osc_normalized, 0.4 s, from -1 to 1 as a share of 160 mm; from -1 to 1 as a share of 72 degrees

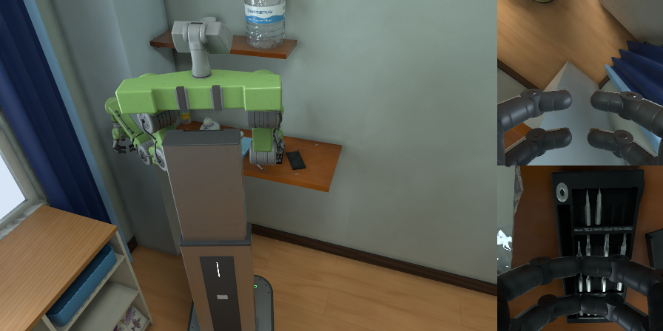R 506 -245 937, -10 1 -100, -12 -99 0, 0, tips 18 -7 130, 18 7 130, -18 6 130, -18 -6 130. L 367 484 1070, 1 0 -100, -34 94 0, 14, tips 18 15 131, 18 -14 130, -18 -14 130, -18 15 130. Base. Camera -1094 -211 2093, 79 5 -61, 3 -100 -4

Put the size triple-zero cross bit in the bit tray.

[0.007, 0.000, 0.007, 0.023, 0.176, 0.002, 1.00, 0.000, 0.000, 0.000, 0.000, 0.000, 0.000, 0.000, 0.000, 0.000, 0.000, 0.000, 0.000, 0.002, 0.000, -0.001, 0.000, 0.000, 0.000, 0.78, 0.000, 0.000, 0.000, 0.000, 0.000, 0.000, 0.000, 0.000, 0.000, 0.000, 0.000, 0.000, 0.000, 0.000, 0.000]
